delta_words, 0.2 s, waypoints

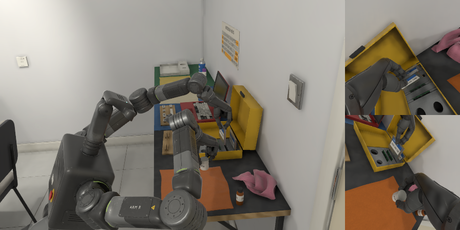R 86 611 929, 0 100 0, 81 0 59, 26, tips 15 24 124, 24 65 125, 6 66 125, -10 42 56, -22 41 51. L 187 588 1150, 0 100 -8, -100 -1 -5, 2, tips 15 -39 125, 24 -57 126, 6 -56 126, -10 -42 56, -22 -42 51. Base. Camera 713, -2 41 91, 100 5 0

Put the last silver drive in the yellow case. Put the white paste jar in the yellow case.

R right 0 cw 1 close 14t501514496i499492498m500494498r500500500l501498501 L right 14 down 9 near 7 tipaway 1 close 2t502484494i499508497m500508496r500501501l500500500
